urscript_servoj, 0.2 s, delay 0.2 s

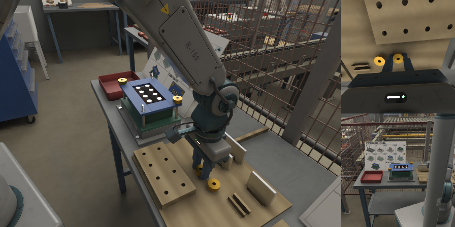R joints 42 32 12 110 -10 39 -2, 465 -251 14, -1 1 -100, 37 93 1, 27. Torso joints 504. Base. Camera 143 -404 427, 64 51 -57, 64 -76 3
servoj([0.7288, 0.5661, 0.2161, 1.9208, -0.1753, 0.6821, -0.0290])
rq_move(193)
set_torso([0.504])
set_base([0.000, 0.000, 0.0000])

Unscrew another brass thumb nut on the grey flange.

servoj([0.7298, 0.5607, 0.2174, 1.9200, -0.1735, 0.6881, -0.0304])
rq_move(158)
